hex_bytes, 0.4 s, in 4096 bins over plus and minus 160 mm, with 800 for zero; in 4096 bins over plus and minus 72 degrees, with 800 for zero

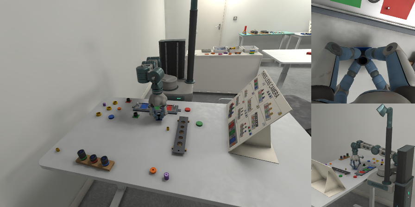R -15 537 744, 0 100 0, 69 0 -72, 19, tips 0 -20 154, 19 0 155, 0 18 155, -19 0 155. Base. Camera 568, -3 52 86, 100 7 0

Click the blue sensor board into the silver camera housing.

83D65B6A17FF7FE84AF99800800800800800800800800800800800800800800800
